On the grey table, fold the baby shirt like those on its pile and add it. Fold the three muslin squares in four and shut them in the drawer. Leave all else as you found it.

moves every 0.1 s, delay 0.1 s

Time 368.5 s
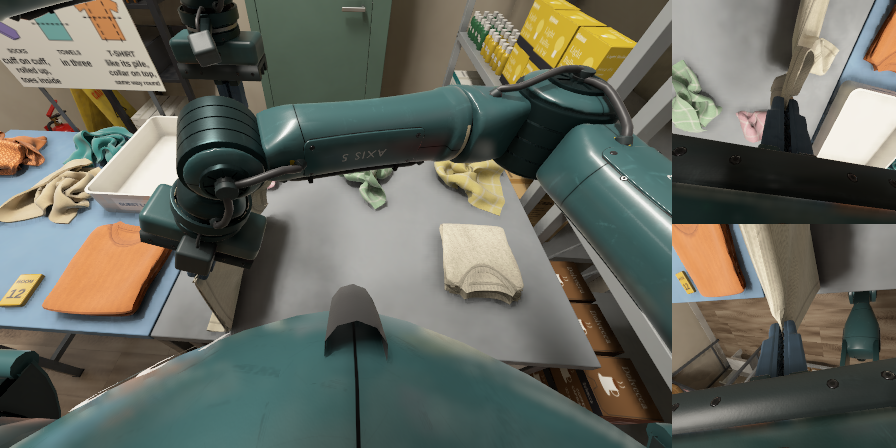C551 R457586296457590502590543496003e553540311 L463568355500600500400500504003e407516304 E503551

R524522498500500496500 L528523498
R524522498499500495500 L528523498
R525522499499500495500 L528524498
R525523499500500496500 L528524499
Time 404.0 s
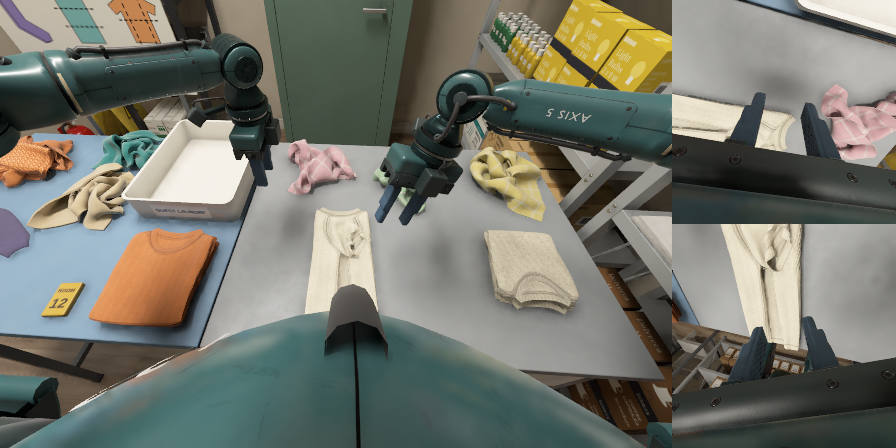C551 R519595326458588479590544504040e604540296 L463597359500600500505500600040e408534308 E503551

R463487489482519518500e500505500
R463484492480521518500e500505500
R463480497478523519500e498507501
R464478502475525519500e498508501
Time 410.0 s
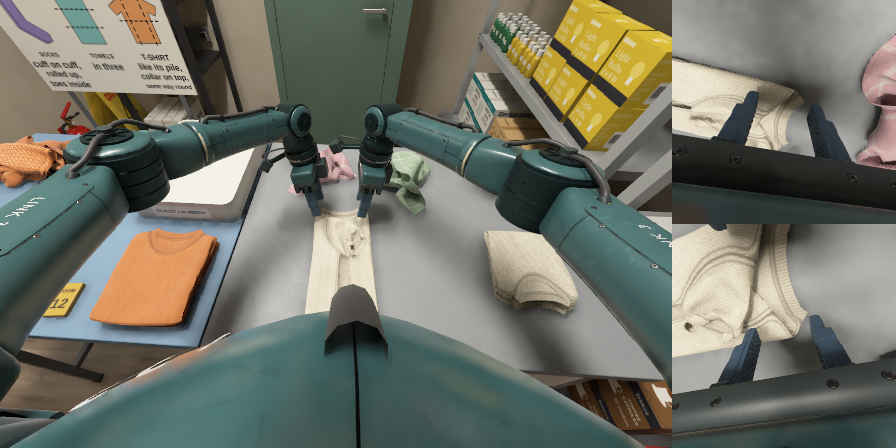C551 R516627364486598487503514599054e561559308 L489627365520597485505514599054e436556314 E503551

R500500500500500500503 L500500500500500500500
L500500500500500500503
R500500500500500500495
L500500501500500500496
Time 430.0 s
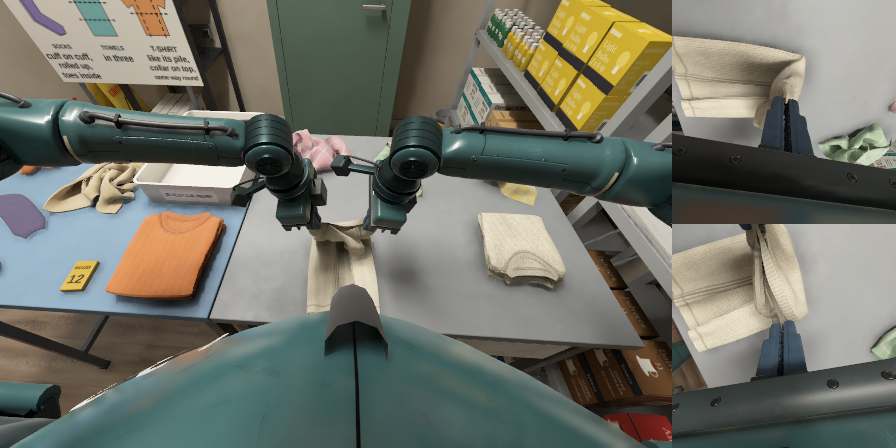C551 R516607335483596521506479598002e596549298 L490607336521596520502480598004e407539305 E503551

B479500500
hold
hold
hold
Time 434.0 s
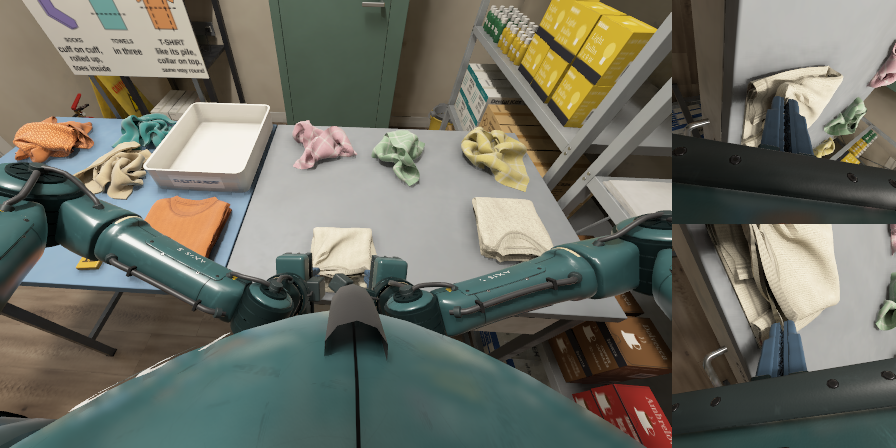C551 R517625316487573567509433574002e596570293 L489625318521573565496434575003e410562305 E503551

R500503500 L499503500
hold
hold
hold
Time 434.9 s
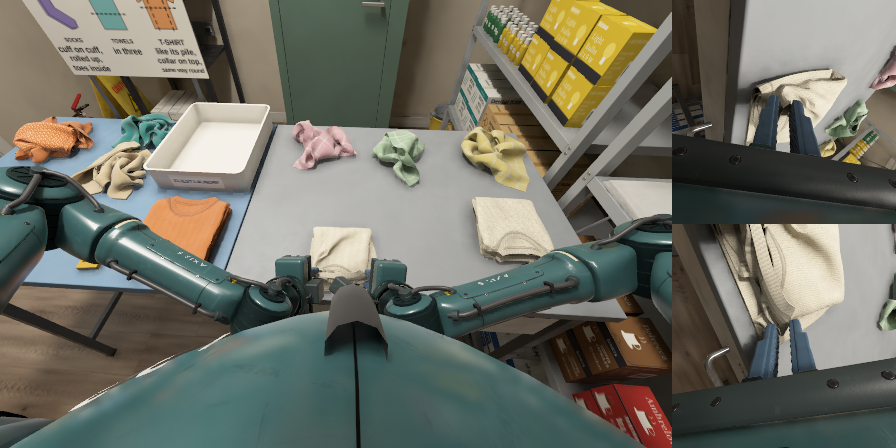C551 R517626316487573567509433574006e596570293 L489626318522573565496434575007e409563304 E503551

hold
hold
R500500500500500500508 L500500500500500500508
hold
hold
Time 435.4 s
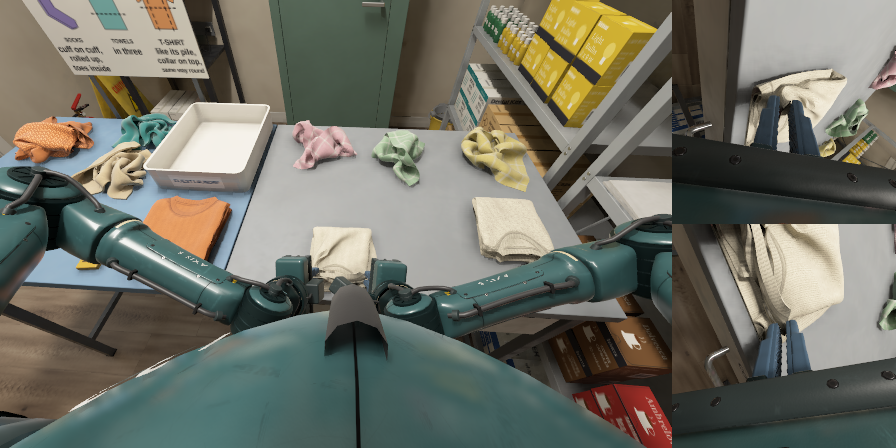C551 R517626316487573567509433574014e596570293 L489626318522573565496434575015e410563304 E503551

hold
R500499499500500500507 L500500499500500500507
hold
hold
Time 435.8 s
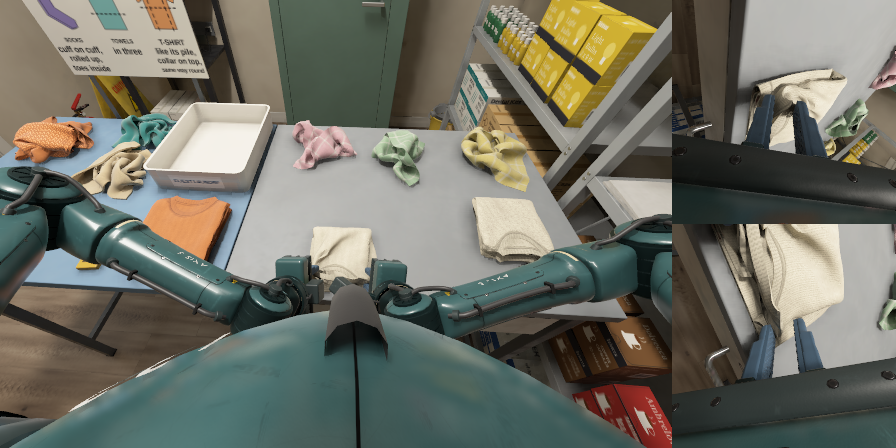C551 R517626316487573567509433574021e596570293 L489626317522573565496434575022e410563304 E503551

hold
R500499498500500500505 L500498498500500500505
R501496495499500500500 L500495495
R501492491498500500504e501494503 L499491492498500500504
R502488489497500500500 L498488489497501500500
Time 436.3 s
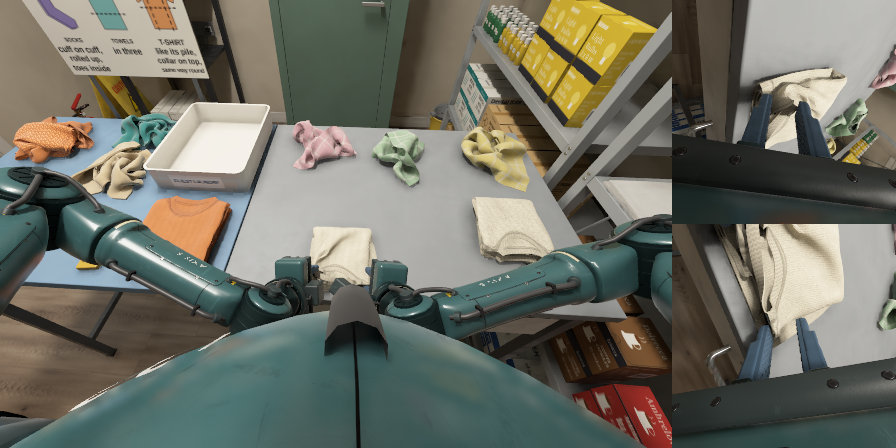C551 R517625314487574566509434575030e596569293 L489625316522573565496434575031e409562305 E503551

R502485488497499500504 L497486489497501500504
R502484490496499500500 L497484490496500500500
R503483495495500500504 L495483495495500501500
R504482499493500499500 L493483500493500502500
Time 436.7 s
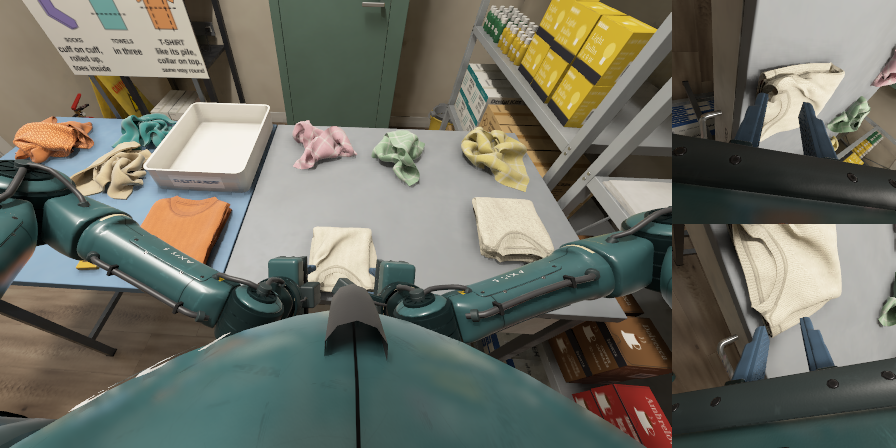C551 R518619310486577562509438578038e598566294 L488619311522577560497439579035e407558305 E503551

R505481502491500498504 L491482503491500503503
R507479505489500497500 L488480505489500504500
R510479506487500497503 L486480507488500505500e485469496
R511479507486500497500 L485480508487500505500e485469494
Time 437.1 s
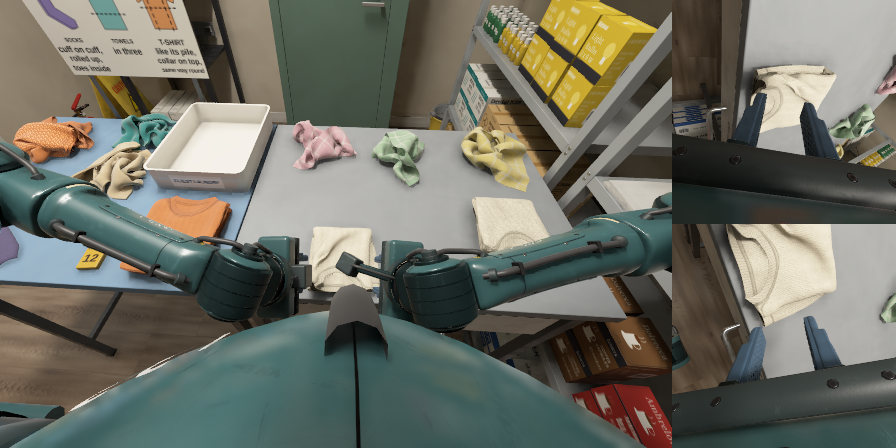C551 R521610311489586551507450586045e601557295 L483610313518585549499450587038e401547303 E503551

R511481508487500497504 L484481510487500505500e485473492
R510485509487500497500e504489499 L484484511487500505500e487477491
R510490511488500498504e507486498 L484487512488500504505
R511494514489500498500 L484488515489500504500
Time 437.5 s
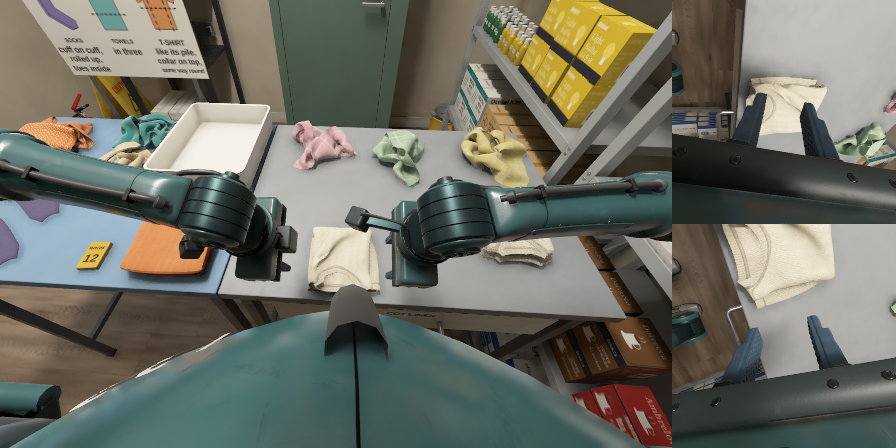C551 R526602315493595531505470595053e605549294 L475602318512595530503470595038e395536300 E503551

R511496519490500498504 L482490519490500504500
R512497524490500498500 L480492524490500504497
R512497529490500498504 L479492528490500504500
R512498532490500497500 L480492530491500504500
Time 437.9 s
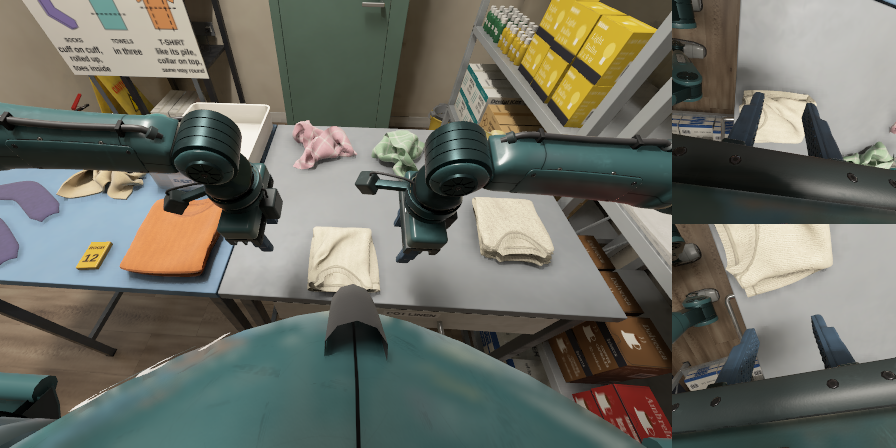C551 R530600324495598518504483598061e605546295 L468598326507598517504483598040e392533297 E503551

R512498531491500497504 L481494529492500504500
R511498531492500498500 L482494529492500503500
R509498527494500499504 L484495525493500503500
R507499522495500499500 L486496521495500503500
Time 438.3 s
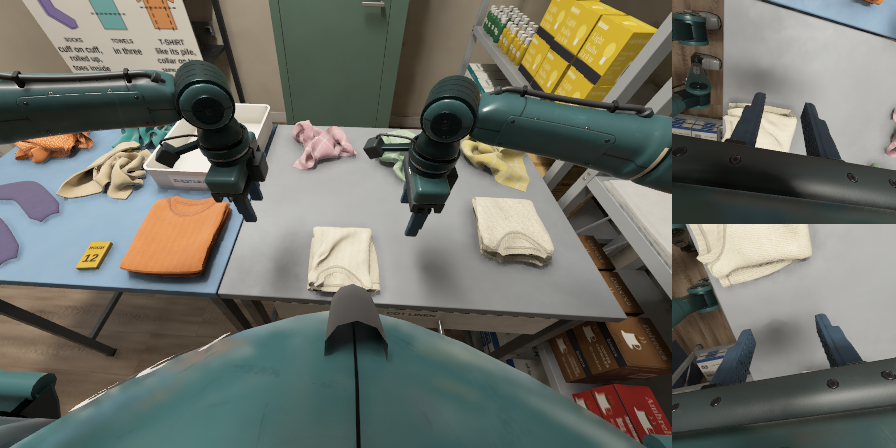C551 R535600338498600503504497600069e600545298 L459595340502600503505497600040e395533299 E503551

R505499514497500499500 L491497514497500502500
R502499506499500499500
R501500501
L500500500
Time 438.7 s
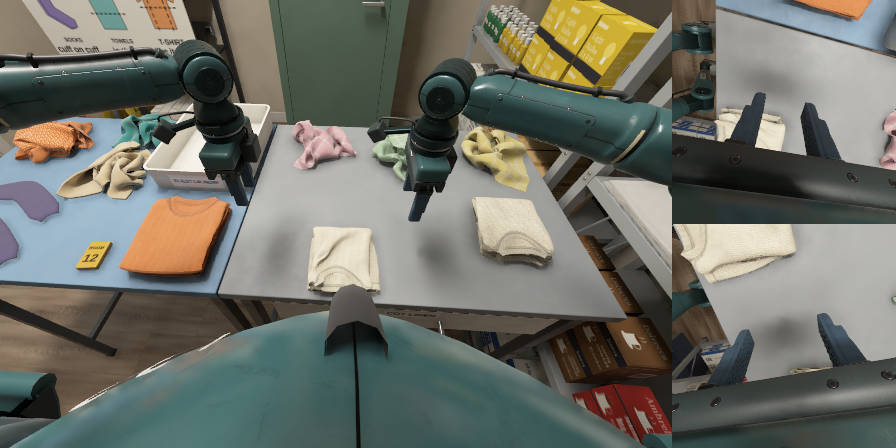C551 R537599342500600500504500600069e599545299 L457594343500600500505500600040e396532300 E503551

hold
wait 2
R500500501
hold
hold
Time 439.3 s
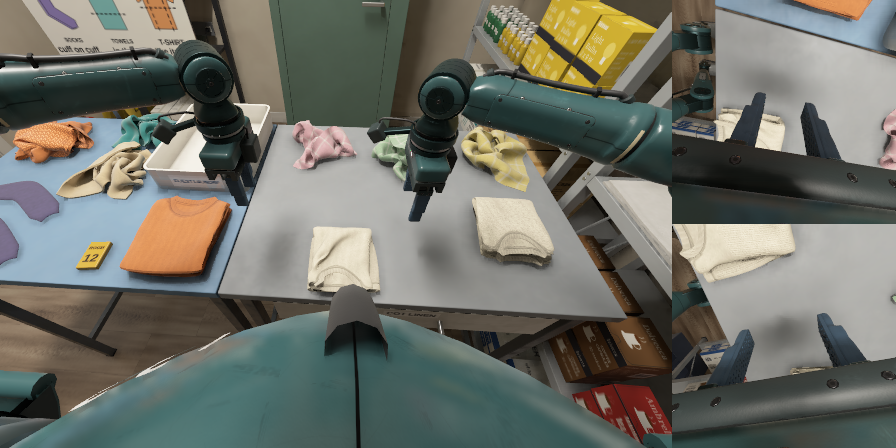C551 R537599342500600500504500600069e599545299 L457594343500600500505500600040e396532300 E503551

hold
R493503501499500500500
R485506502497500500503
R479508503496500500500
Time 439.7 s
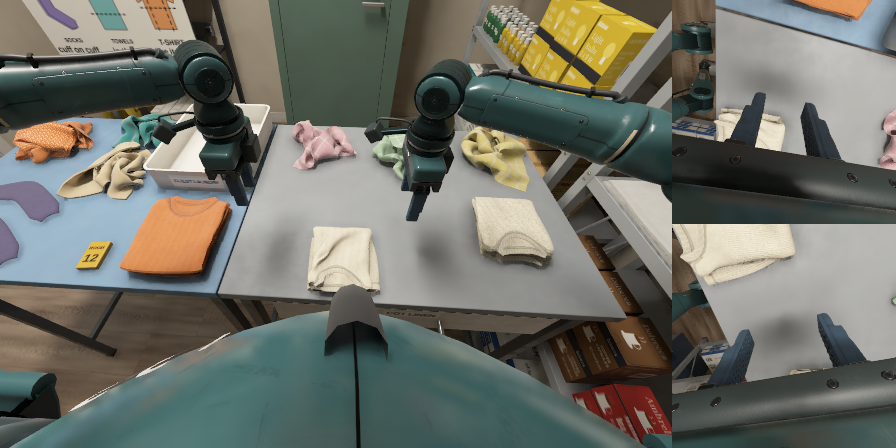C551 R534601343500600498504502600072e595546301 L457594343500600500505500600040e396532300 E503551

R476509503496500500495
R474511503496500500500e475504511
R473511503496500500500e473503511
R473511504496500500500e473505509
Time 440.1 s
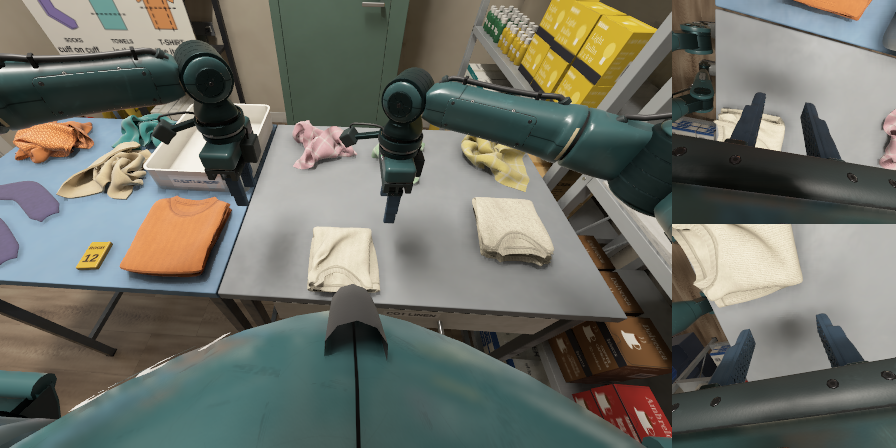C551 R523605344500600492504508600067e584548306 L457594343500600500505500600040e396532300 E503551

R474512503496500501500e473507508
R477512502497500501500
R480512502497500500500
R483512502497500500503
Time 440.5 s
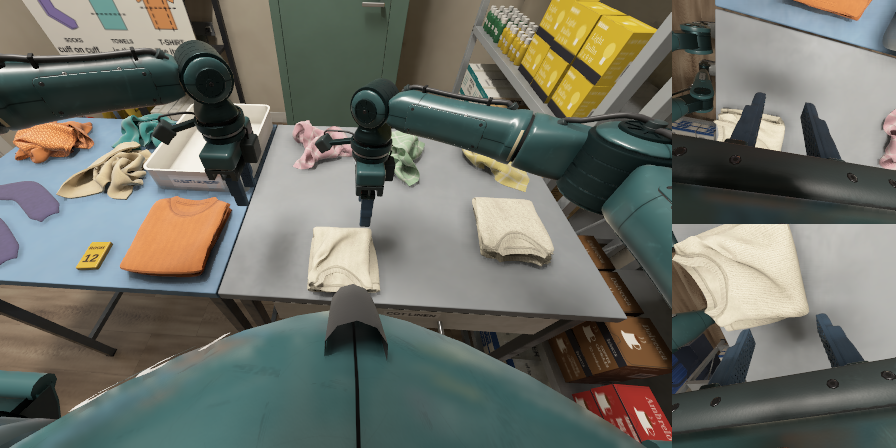C551 R513610345499599486504514599067e573551309 L457594343500600500505500600040e396532300 E503551

R485513501498500500500
R488514501498501500496
R488514501498500500500
R489514501498500501500
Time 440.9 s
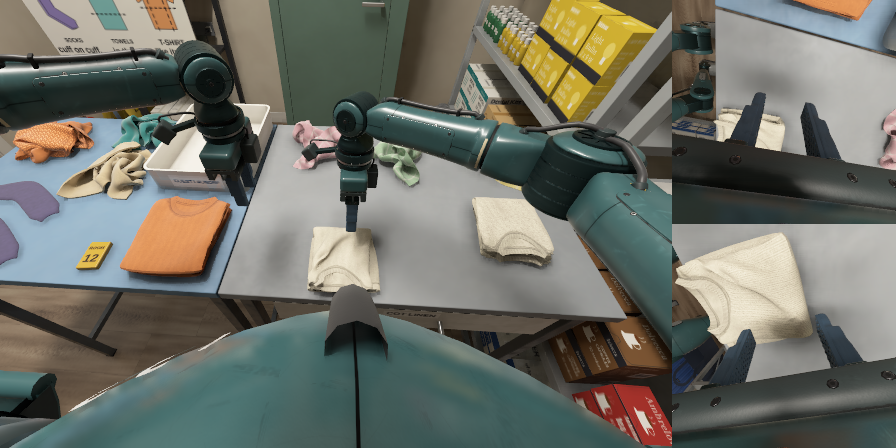C551 R506617346499598482504518598066e566554309 L457594343500600500505500600040e396532300 E503551

R490513501498500501500
R492511500498500500500
R494508500
R497505500499500500500
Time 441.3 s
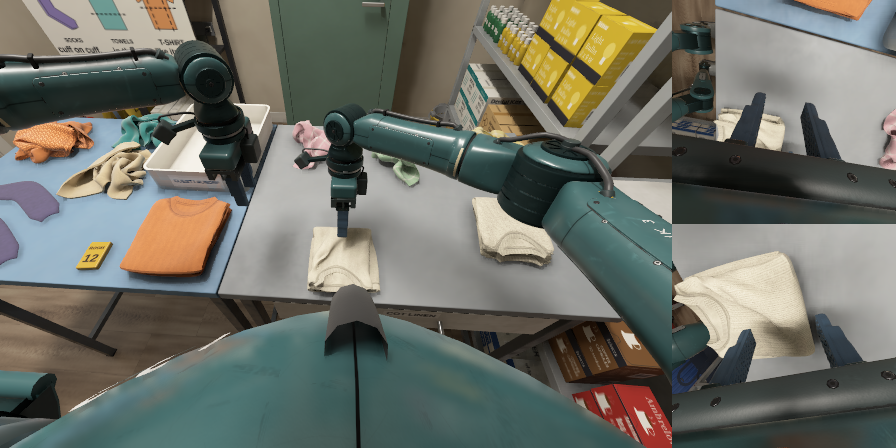C551 R504621346499598479504521598066e561557309 L457595343500600500505500600040e396532300 E503551

hold
hold
hold
R500503500
R500507500
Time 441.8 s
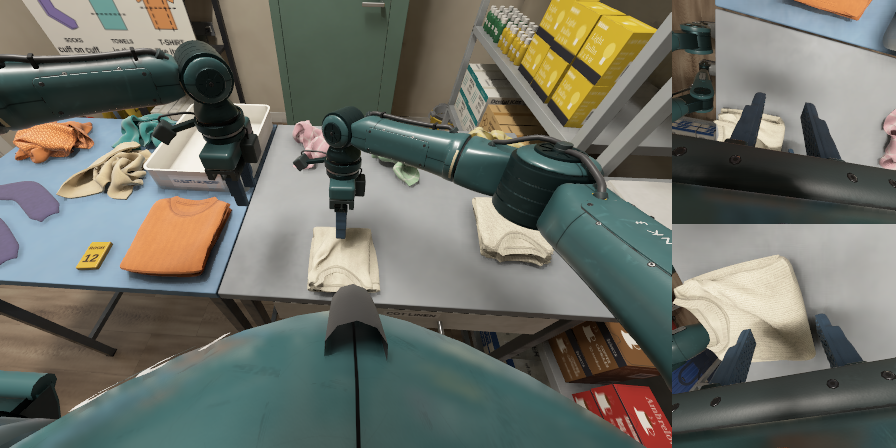C551 R503623346499598479504521598066e560557309 L457594343500600500505500600040e396532300 E503551

R500510500
R500512500
R500513500
R500513500
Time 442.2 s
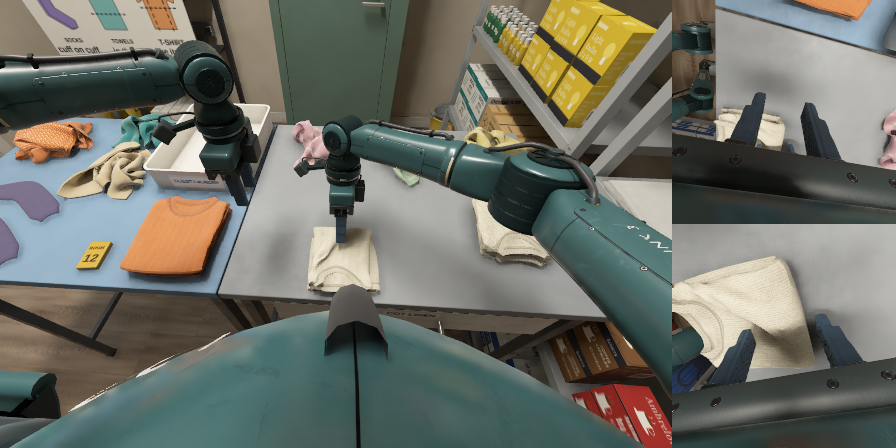C551 R503627346499598479504521598066e559560308 L457594343500600500505500600040e396532300 E503551

R500512500
R500512500
R500510500
R500508499
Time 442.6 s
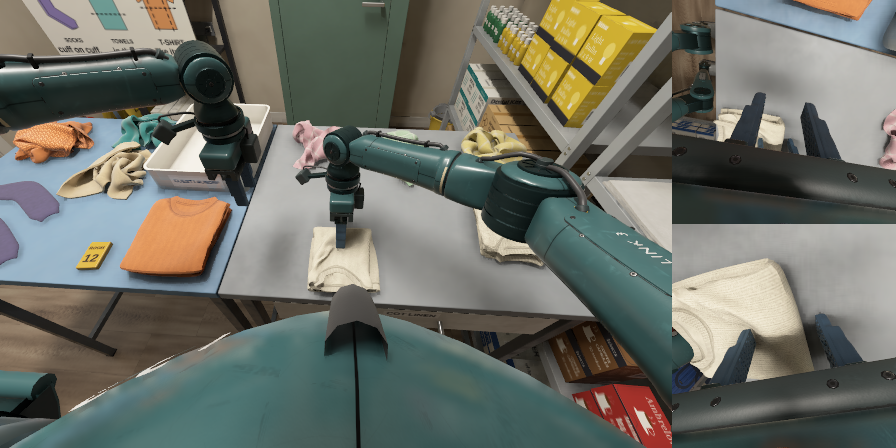C551 R503632345499598479504521598066e558562307 L457594343500600500505500600040e396532300 E503551

hold
hold
hold
hold
R500502500500500500494
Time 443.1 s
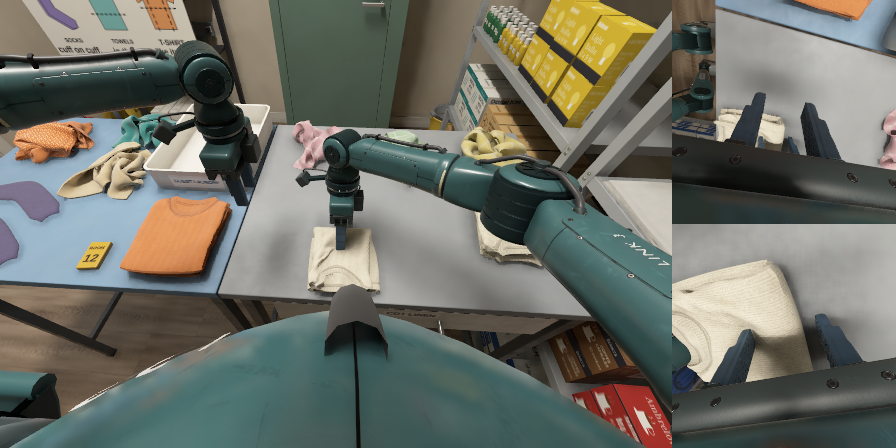C551 R503633346499598479504521598065e558563307 L457594343500600500505500600040e396533300 E503551

hold
R500502499
hold
R500502498499500500493
hold
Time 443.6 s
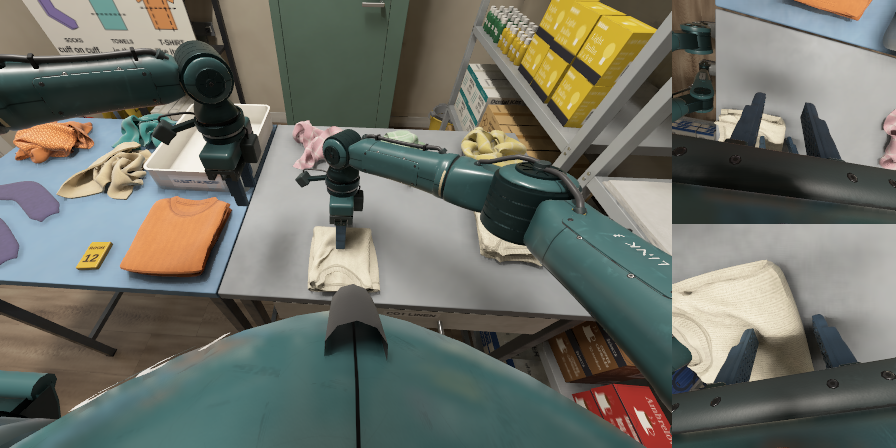C551 R503633346499598480504520598055e558563307 L457594343500600500505500600040e396532300 E503551

hold
R500502499499500500493
hold
hold
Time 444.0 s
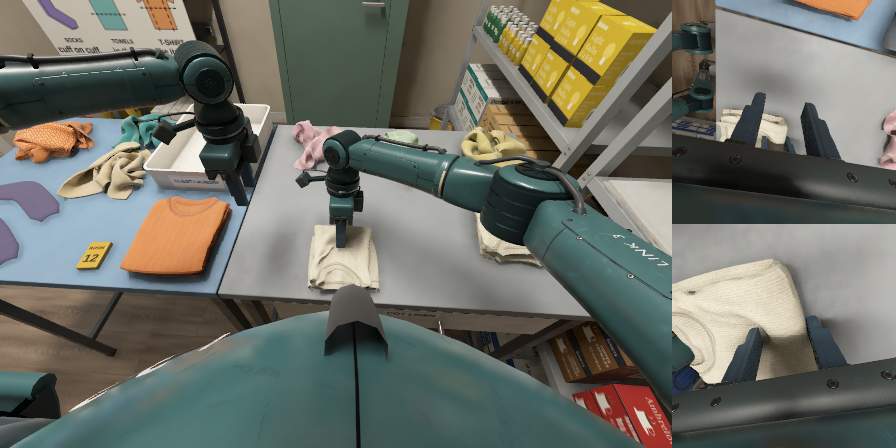C551 R503633345499598479504521598046e557563307 L457594343500600500505500600040e396532300 E503551

R500502499500500500492
hold
hold
R501501499
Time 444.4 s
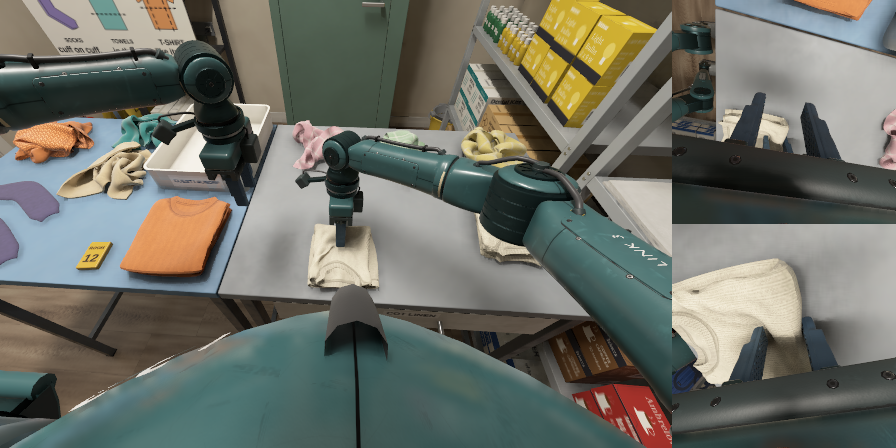C551 R503633345499598479504521598038e558563307 L457594343500600500505500600040e396532300 E503551

R500501499500500500494
hold
R500501500
hold
R501501500500500500493
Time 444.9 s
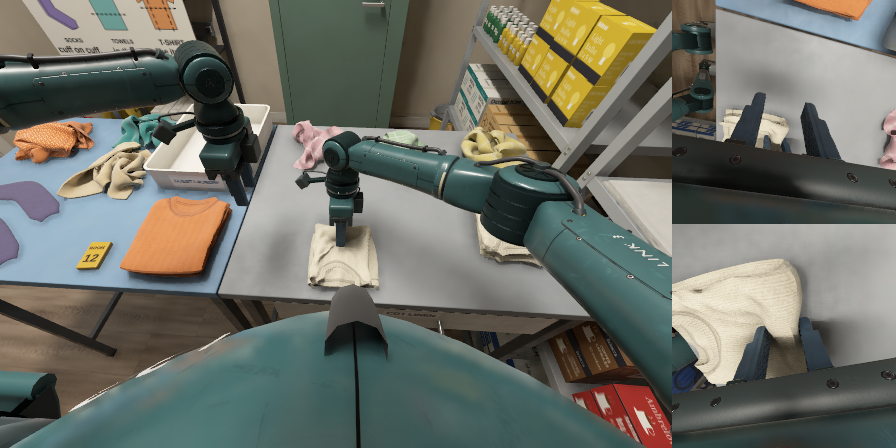C551 R503633345499598479504521598032e558563307 L457594343500600500505500600040e396532300 E503551

hold
R500502501
R500502501
hold
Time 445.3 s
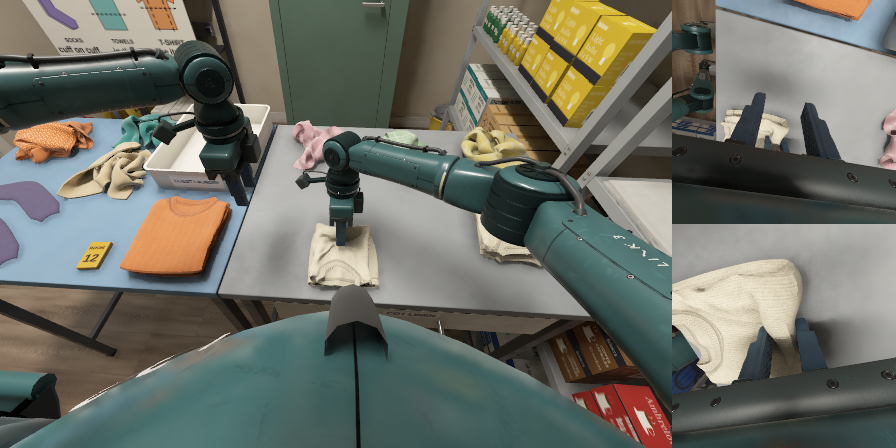C551 R503633345499598479504521598026e558563307 L457594343500600500505500600040e396532300 E503551

R501502501501500500493
hold
R501502500
hold
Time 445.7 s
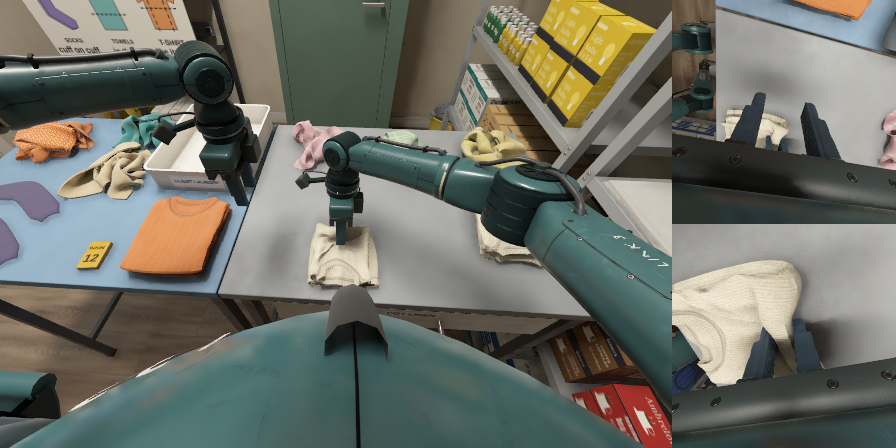C551 R503633345499598479504521598020e558563307 L457594343500600500505500600040e396533300 E503551

R501503501
R501503501500501500493
hold
R501504500500500500493
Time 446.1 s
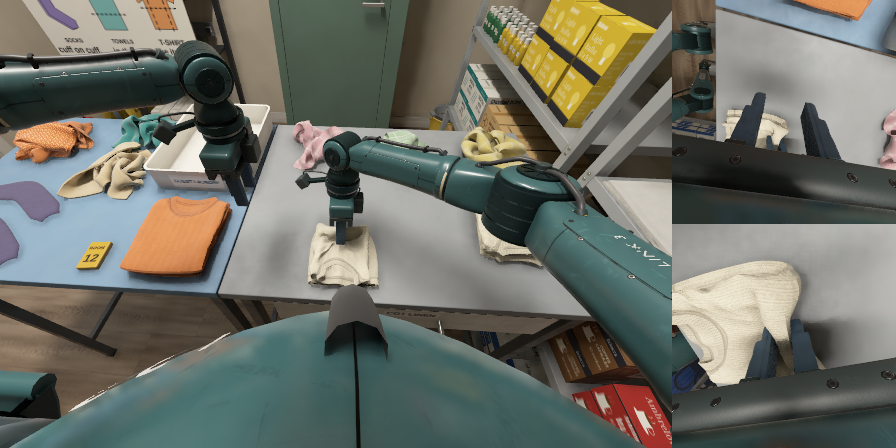C551 R503633345499598479504521598014e558563307 L457594343500600500505500600040e396532300 E503551

Re500498501
R501504500501500499495
R501505500501500499495
R501505500500500500495
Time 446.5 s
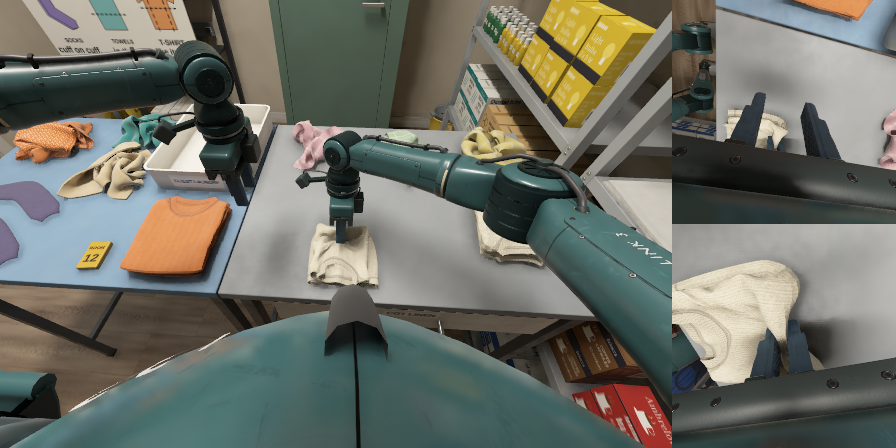C551 R503633344499598479504521598009e558562308 L457594343500600500505500600040e396532300 E503551

R501505500500500500495
R501505500500500500495
hold
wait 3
R501500499
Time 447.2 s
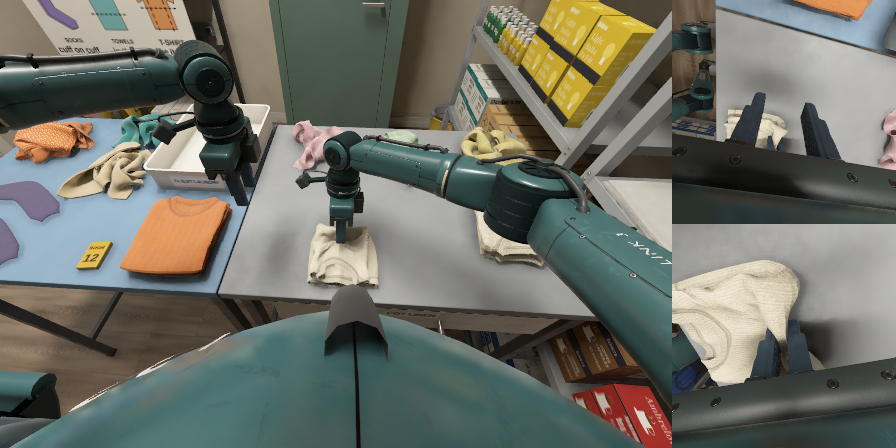C551 R503633344498598479504521598009e559562308 L457594343500600500505500600040e396532300 E503551

R501495498
R501489497
R500484497
R500481497
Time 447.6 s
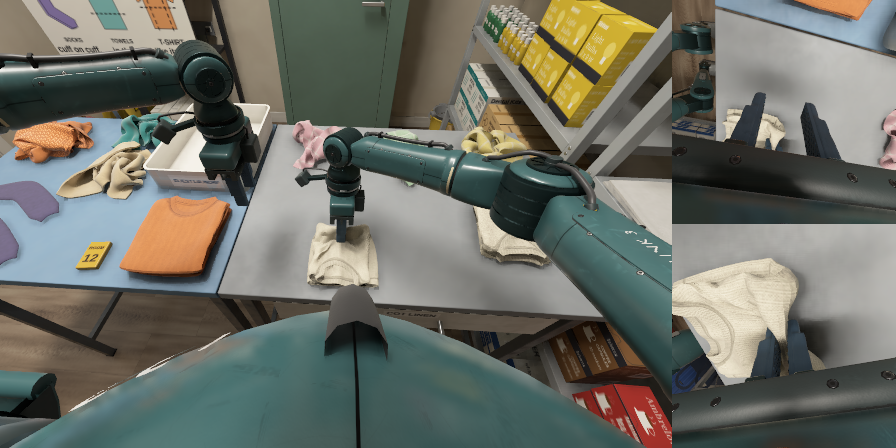C551 R503628343499598479504521598009e561560308 L457594343500600500505500600040e396532300 E503551

R499480496
R500479496
R500479496
R500480495
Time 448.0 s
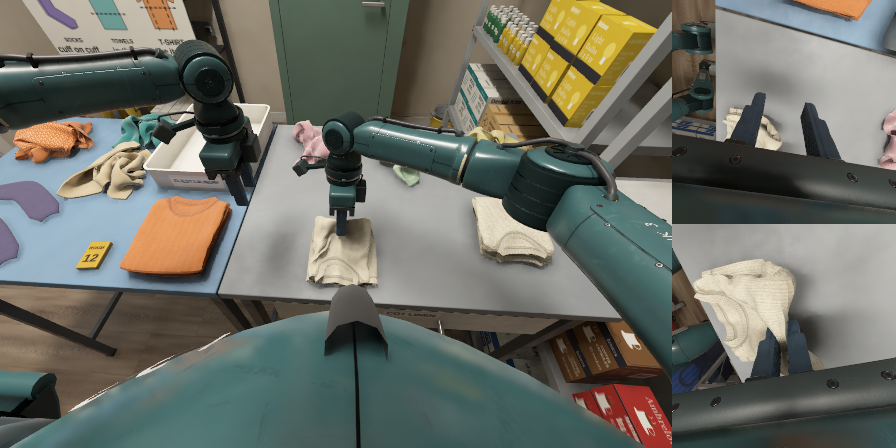C551 R503619341499598479504521598009e564557309 L457594343500600500505500600040e396532300 E503551

R500480494
R501480494500500499500
R501481494e506488501
R501480493501500500500e509486501
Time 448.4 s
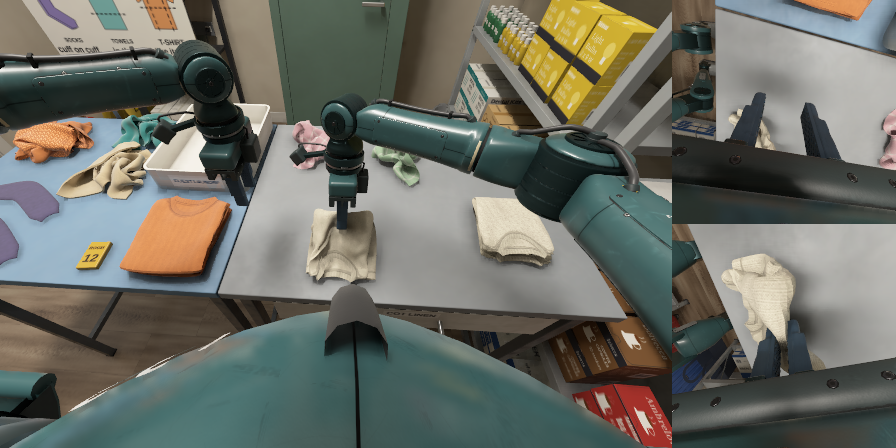C551 R503611339499598479504521598009e566552309 L457594343500600500505500600040e396532300 E503551

R501479493502500500500
R502479492502500500500
R502479491501500500500
R503479491502500500500
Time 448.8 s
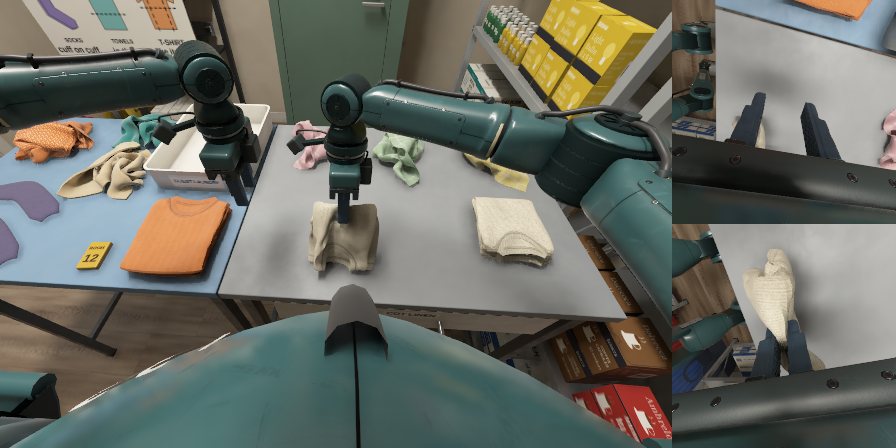C551 R504602335499598482504518598009e571548310 L457594343500600500505500600040e396532300 E503551

R503480491502500500500
R503481490502500500500
R503482490
R504483489
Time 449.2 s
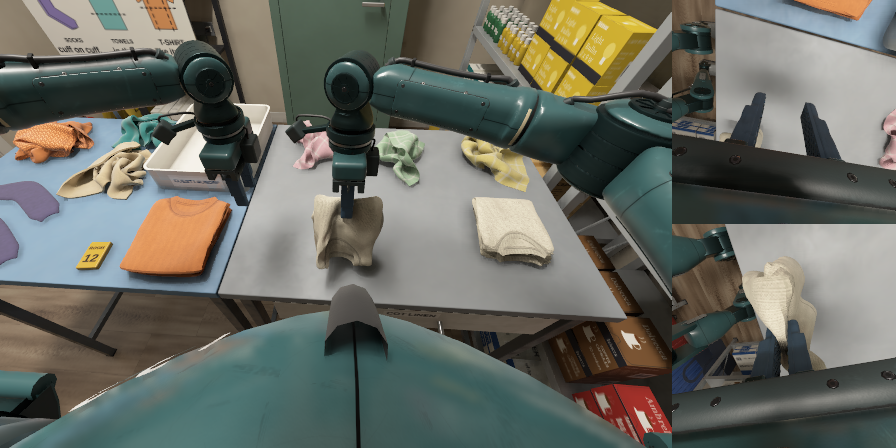C551 R505593331499599485504515599009e574544309 L457594343500600500505500600040e396532300 E503551

R505485490501500499500
R507486489
R509486488
R514487488
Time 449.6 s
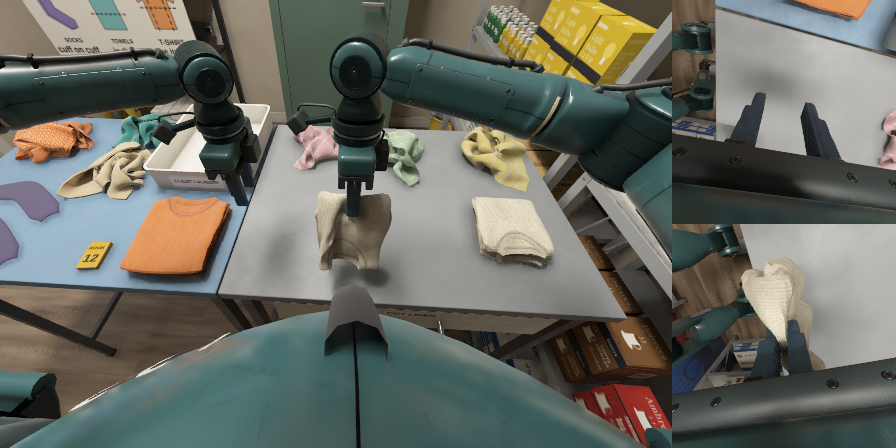C551 R508587326499599487505513599009e579541308 L457594343500600500505500600040e396532300 E503551

R518487487
R521488487
R523490487
R525493487e524495490
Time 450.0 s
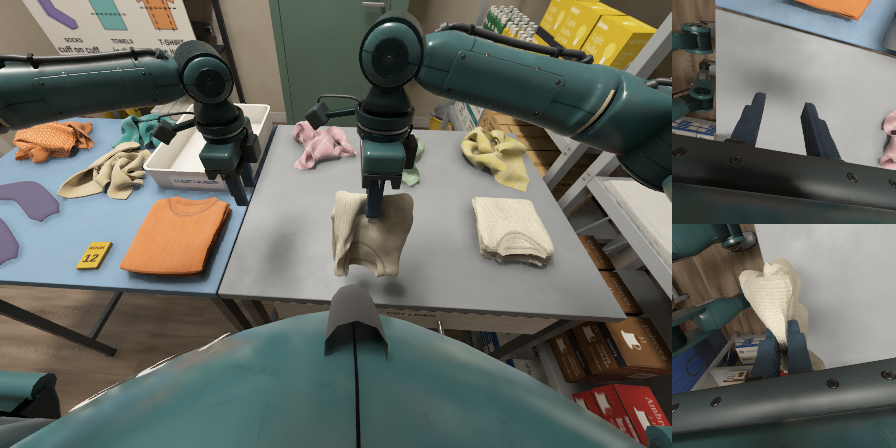C551 R518582320499599487505513599009e588540305 L457594343500600500505500600040e396532300 E503551

R526495488e525496488
R528498490e526499486
R531499491e527502484
R535500491e531500480
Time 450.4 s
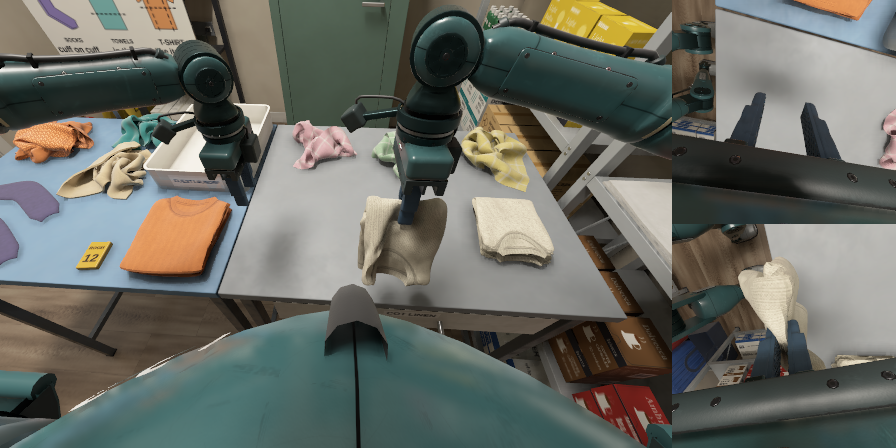C551 R529581316499599487505513599009e599539299 L457594343500600500505500600040e396532300 E503551

R539500491
R543500492
R545500492499499500500
R546500493
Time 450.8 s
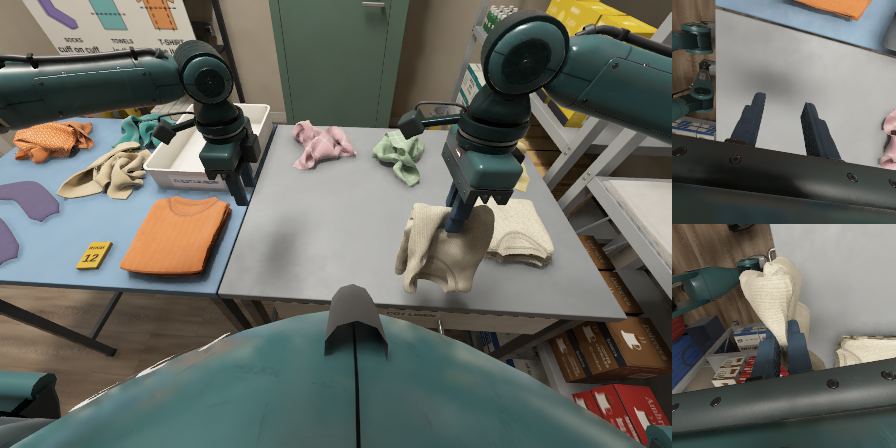C551 R550581312499599486504514599009e614539287 L457594343500600500505500600040e396532300 E503551

R546500493500500500500
R545500494
R543500494
R539500495
